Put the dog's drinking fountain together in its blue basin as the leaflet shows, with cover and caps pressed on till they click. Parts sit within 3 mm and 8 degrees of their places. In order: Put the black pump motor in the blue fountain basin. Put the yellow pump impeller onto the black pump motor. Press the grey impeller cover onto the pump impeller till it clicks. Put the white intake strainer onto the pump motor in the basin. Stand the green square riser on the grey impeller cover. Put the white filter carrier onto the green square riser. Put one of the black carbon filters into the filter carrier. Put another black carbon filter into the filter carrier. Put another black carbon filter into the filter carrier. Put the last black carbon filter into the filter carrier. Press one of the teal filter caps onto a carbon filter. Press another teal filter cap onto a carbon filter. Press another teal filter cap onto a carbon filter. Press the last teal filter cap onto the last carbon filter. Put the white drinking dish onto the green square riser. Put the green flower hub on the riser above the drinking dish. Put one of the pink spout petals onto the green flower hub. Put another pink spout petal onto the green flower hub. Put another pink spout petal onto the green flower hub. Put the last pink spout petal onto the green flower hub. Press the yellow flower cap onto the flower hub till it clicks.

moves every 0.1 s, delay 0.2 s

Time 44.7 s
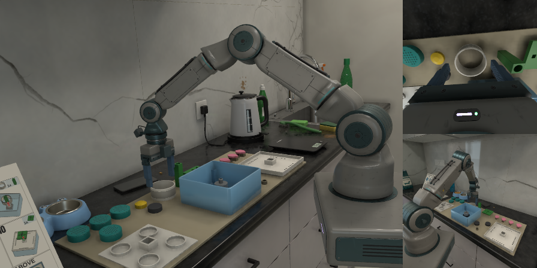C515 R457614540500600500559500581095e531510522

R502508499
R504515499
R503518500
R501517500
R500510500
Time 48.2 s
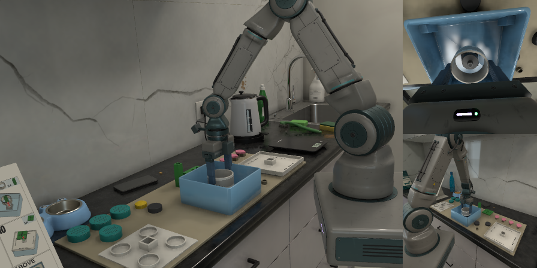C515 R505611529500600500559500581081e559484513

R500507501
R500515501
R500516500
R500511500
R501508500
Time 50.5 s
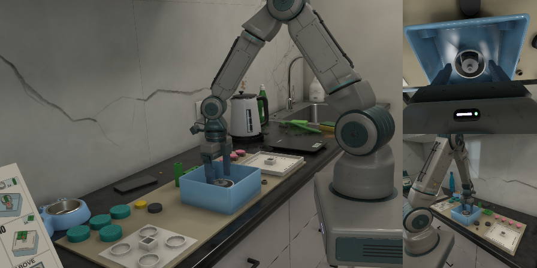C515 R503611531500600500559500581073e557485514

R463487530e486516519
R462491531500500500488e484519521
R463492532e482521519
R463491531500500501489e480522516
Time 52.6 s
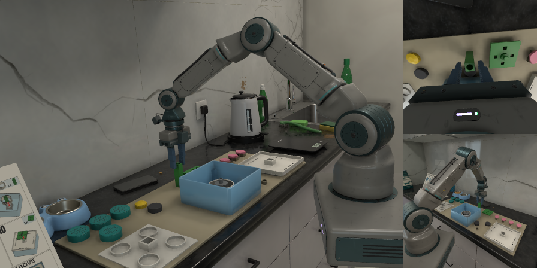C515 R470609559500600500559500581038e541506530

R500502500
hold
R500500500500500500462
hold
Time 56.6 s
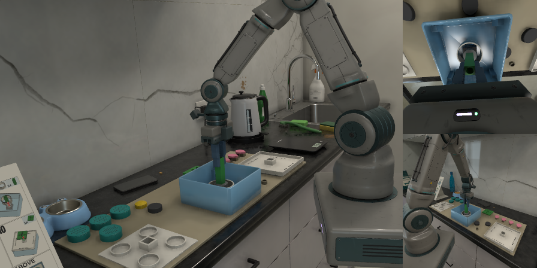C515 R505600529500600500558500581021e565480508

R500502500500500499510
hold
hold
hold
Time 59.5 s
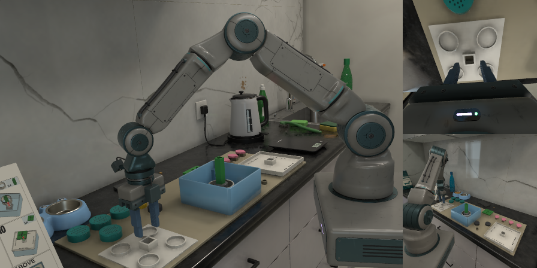C515 R456616460500600500559500581049e522505486

hold
hold
hold
hold
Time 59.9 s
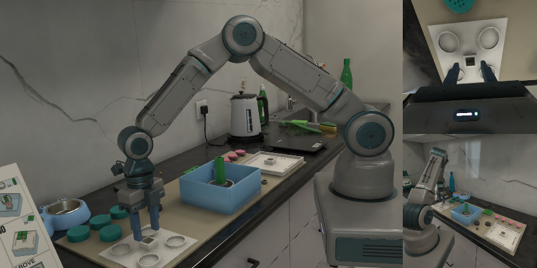C515 R456618460500600500559500581049e522506486

R501509500
R501517501
R500521501
R500517500
R500511500
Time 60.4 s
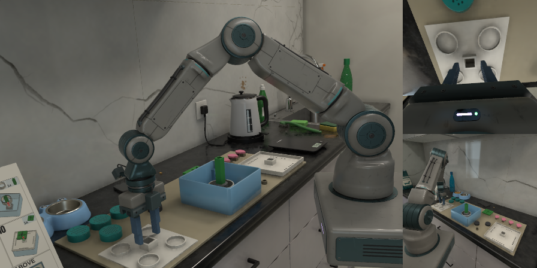C515 R456621460500600500559500581049e520507486

hold
hold
R500499500500500500472
hold
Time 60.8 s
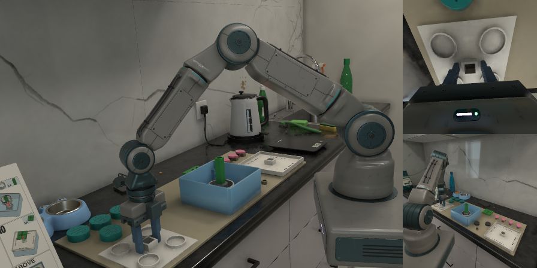C515 R456626460500600500559500581049e519510485

hold
hold
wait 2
R501489500
R502477503
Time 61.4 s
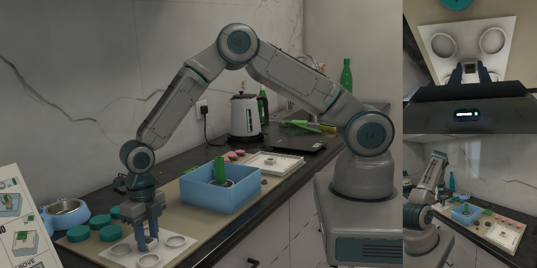C515 R456626460500600500559500581033e519510485

R508466511
R514463521
R521467531
R525474538e530474523
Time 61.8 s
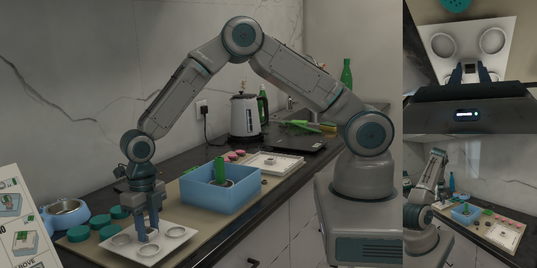C515 R458618462500600500559500581033e523505486

R527478541
R528479541
R528479540
R527478539
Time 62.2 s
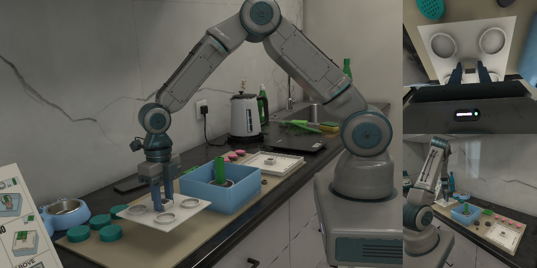C515 R469605479500600500559500581033e539491496

R527478540
R527479540
R528479540
R527479540500500500500
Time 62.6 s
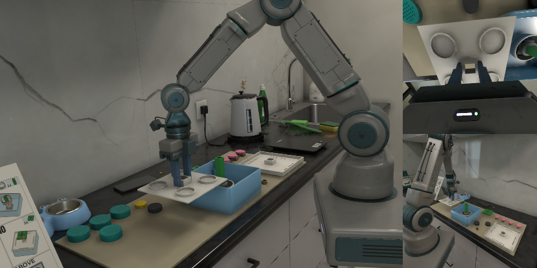C515 R480597493500600500559500581033e550484500

R527478541
R527478541
R527479540
R526483538
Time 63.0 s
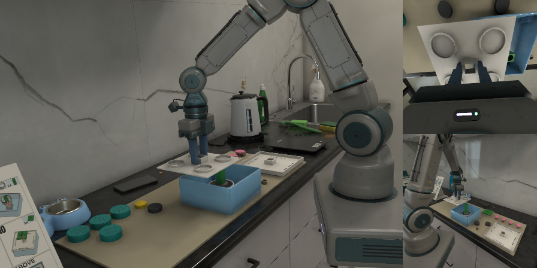C515 R492588510500600500559500581033e564478501

R521498531
R514513522e502502512
R507521512
R503520505
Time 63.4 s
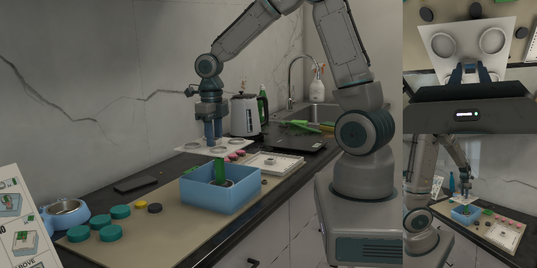C515 R503582526500600500559500581033e573475500

R501513500
hold
hold
hold
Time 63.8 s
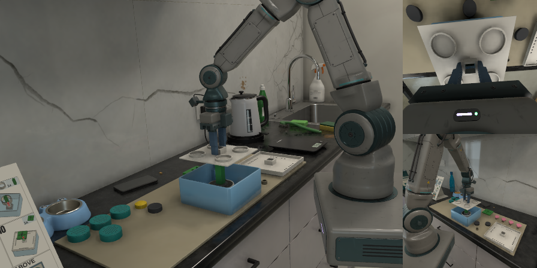C515 R505590529500600500559500581033e571477505

hold
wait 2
R500503500
R500506500
R500507500
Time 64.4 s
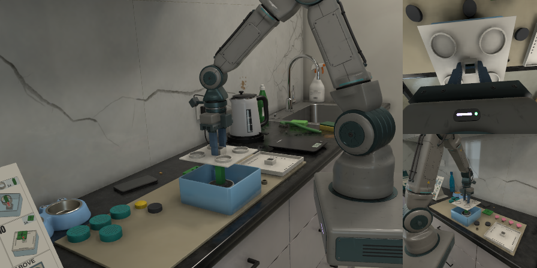C515 R505590529500600500559500581033e571477505

R500508500
R500513500
R500519500
R500522500
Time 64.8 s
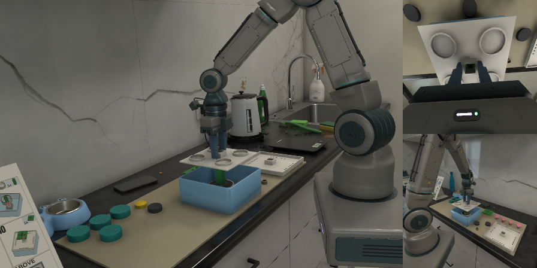C515 R505594529500600500559500581033e568478507

R501521499
R500515499
R500509500
R500507500
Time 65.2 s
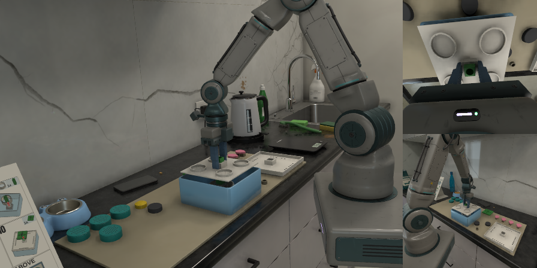C515 R505602529500600500559500581033e565481510

R501508500
R500511500
R500514500
R500513500
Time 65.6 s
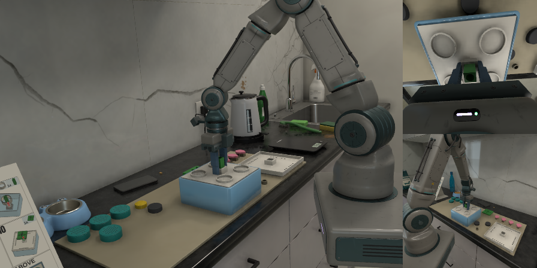C515 R505606529500600500559500581033e562482511

R500509500
R500504500
hold
hold
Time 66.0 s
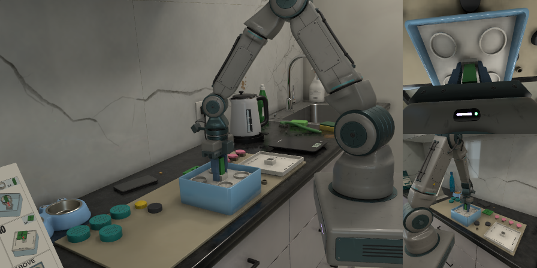C515 R505611529500600500559500581033e559484513

R500500500500500500510
hold
hold
hold
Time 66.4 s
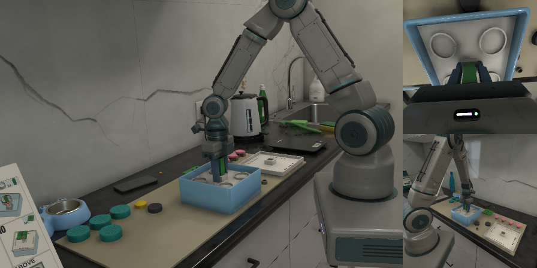C515 R505611529500600501559499581043e559484513

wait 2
R500489500
R500477500
R500464500
R499456500
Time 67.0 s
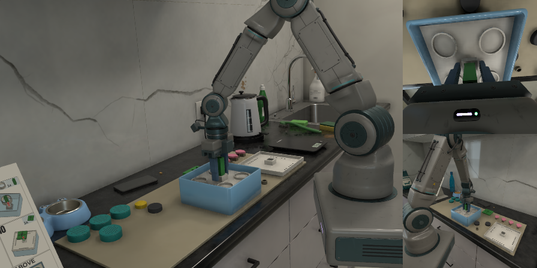C515 R505608529500600500559499581043e560484513

R494455498
R486462495500500499504
R471484491
R458506488499500500505
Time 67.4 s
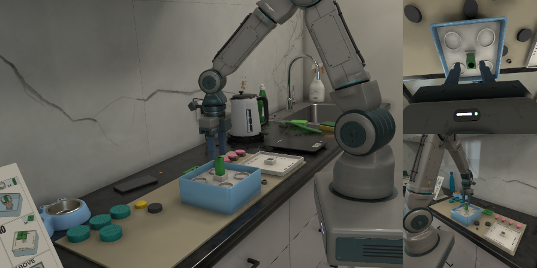C515 R503591528500600501559499581043e568478506

R453518486e463520517
R453518485500500500503e462522514
R453518485
R452518485500500501503
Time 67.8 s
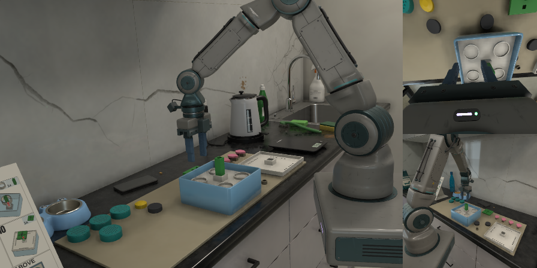C515 R486592524501600500559500581053e559482509

R452519485
R455518486
R460521487
R468524491
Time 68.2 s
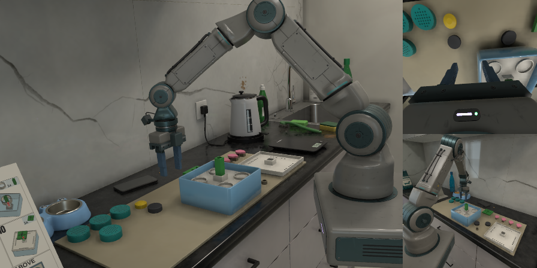C515 R463601517501600500559500581056e538496511

R482528495
R493530498500500501503
R499528500
R500523500
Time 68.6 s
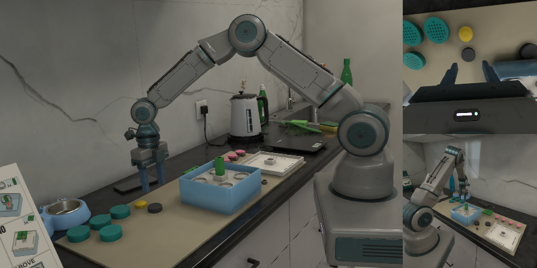C515 R454611514501600500559500581056e530504511

R500513500
hold
R501500500
hold
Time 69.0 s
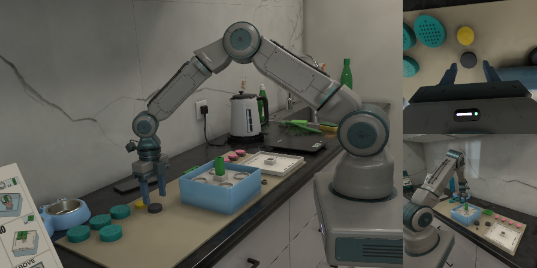C515 R454619514500600500559500581059e526509512

R500500500
hold
hold
R499506499
R498512498
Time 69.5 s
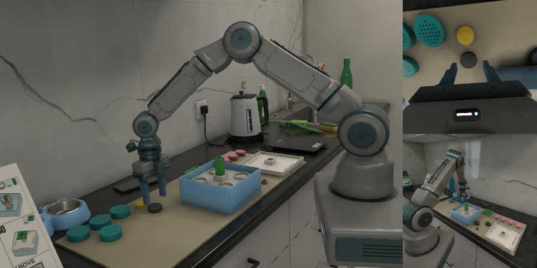C515 R454619514500600500559500581059e526509512

R498515499
R499513500
R500508500
hold
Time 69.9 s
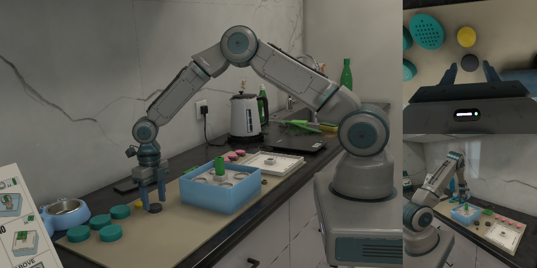C515 R454624514500600500559500581059e524511512

hold
R500499500500500500472
hold
R500500500
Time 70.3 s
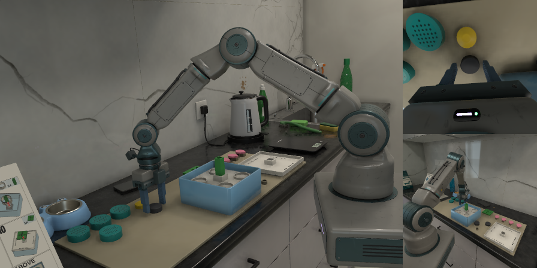C515 R454625514500600500559500581054e524512512

hold
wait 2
R500487500
R501474500e510488502
R504459501
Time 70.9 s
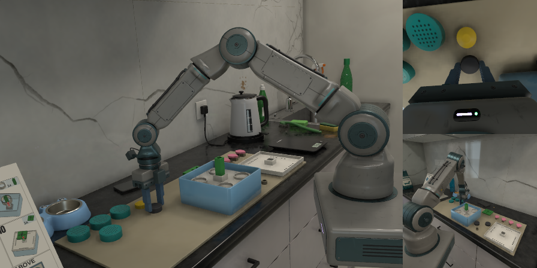C515 R454625514500600500559500581042e524512512

R509453504
R522455509
R536465514
R546478518
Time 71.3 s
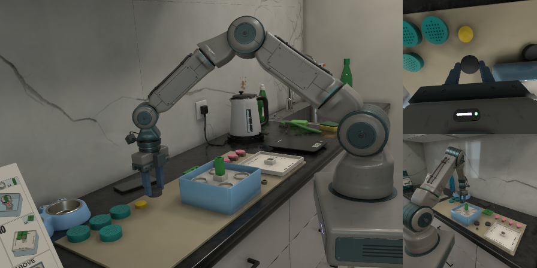C515 R455610514500600500559500581042e530504512

R550488519
R551494519
R547497517
R533505512
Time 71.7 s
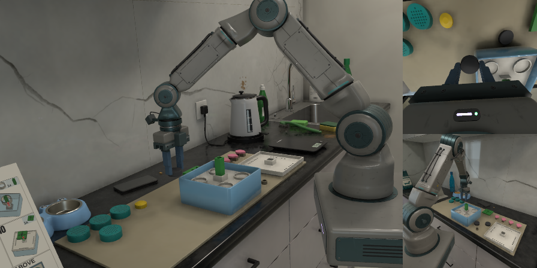C515 R473599521499600500559500581042e546491512

R517513506
R506512502
hold
R500500500
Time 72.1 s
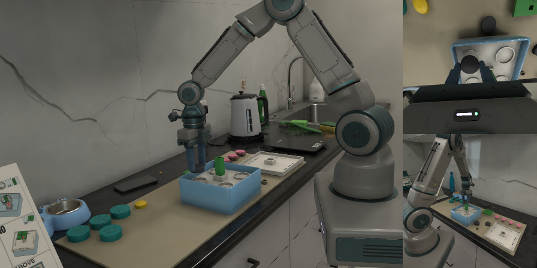C515 R488602526500600500559500581042e554486512

hold
hold
hold
hold
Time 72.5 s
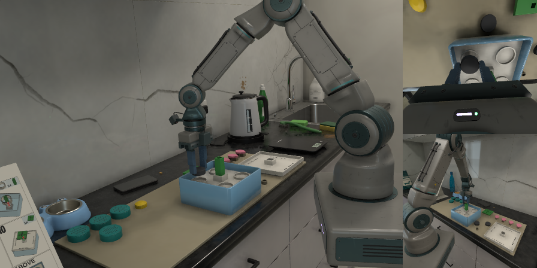C515 R488602526500600500559500581042e554486512

R500509501
R501517501
R501516501
R500510500e496505506
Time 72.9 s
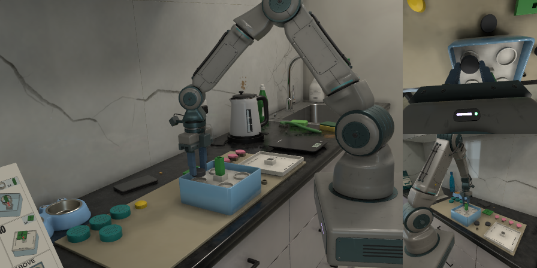C515 R488606526500600500559500581042e552487513

R500506500
R500505500
R500504499
hold
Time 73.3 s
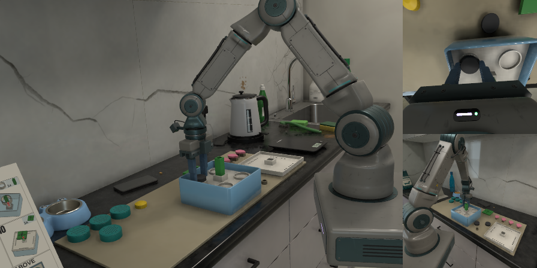C515 R488609527500600500559500581042e551489515

hold
R500500500500499500511
hold
R500500500500500500500
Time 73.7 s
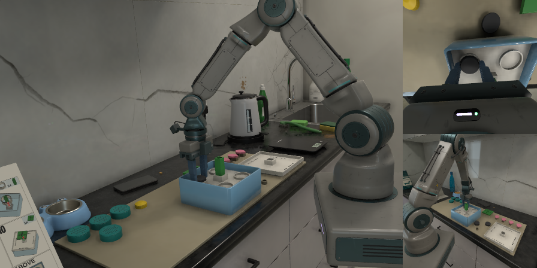C515 R488609526500600500559500581045e551489515

hold
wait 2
R502489503
R506480508
R517482522
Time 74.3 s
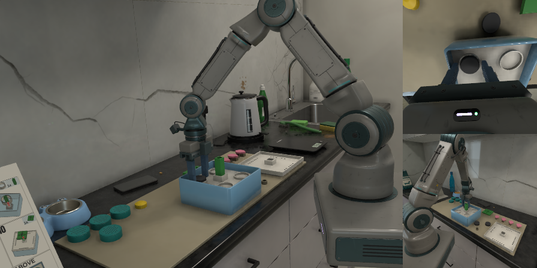C515 R488609526500600500558500581053e551489515

R527491536
R532496544
R534498544499500500503
R534499544
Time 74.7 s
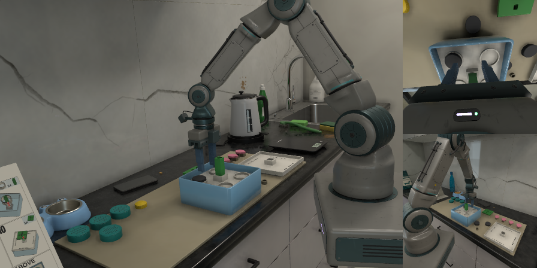C515 R497603537500600500558500581053e558486516

R534499545
R533499545e519501516
R533500543e518502517
R530508540e514506519
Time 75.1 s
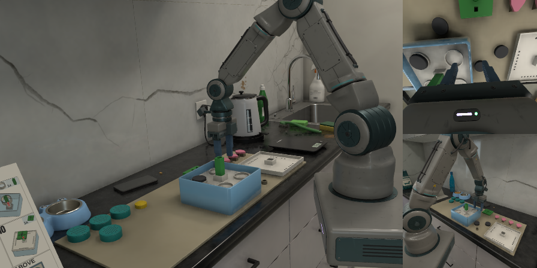C515 R514602558500600499558501581056e569485523

R526516534
R518525524
R511530515
R505530507
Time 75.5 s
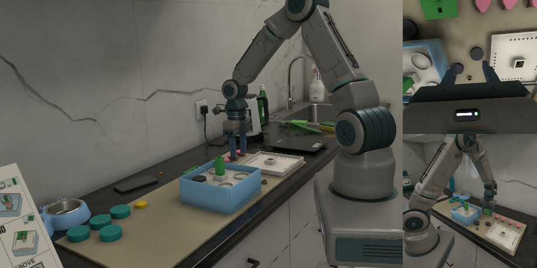C515 R525609573500600499558501581056e573488531

R502525502
R500514500
hold
R500500500
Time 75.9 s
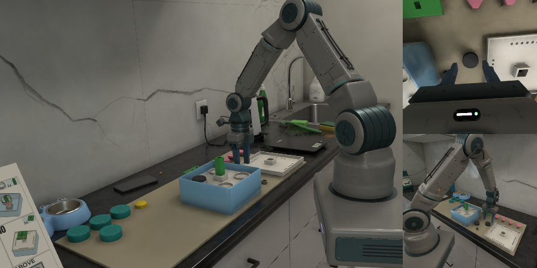C515 R526619574500600499558500581056e571493536

hold
R500501500
R502506500
R503511500
R502514500
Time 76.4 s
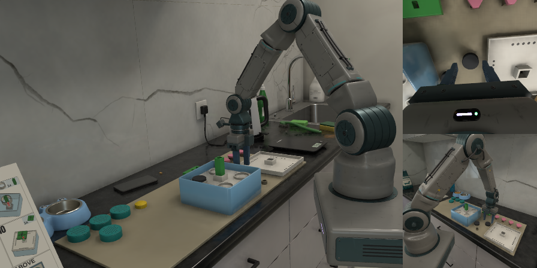C515 R526619574500600500558500581056e570493537

R500512500
R500508500
hold
hold
